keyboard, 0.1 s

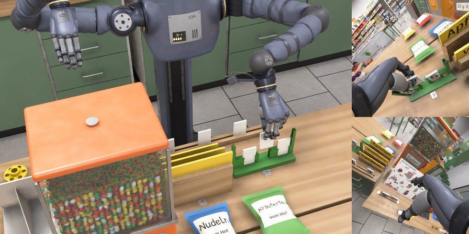R -331 773 1166, 0 100 0, 27 0 -96, 96, tips 15 -12 123, 21 106 124, 4 106 125, -13 107 122, -28 104 102. L 241 1008 1037, 1 100 -4, -30 4 95, 1, tips 15 -38 125, 24 -53 126, 6 -55 125, -10 -43 56, -22 -42 51. Base. Camera 2041, -3 67 75, 100 4 0

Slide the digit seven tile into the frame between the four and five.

L> a1 f1 s1 q1 j1 x1
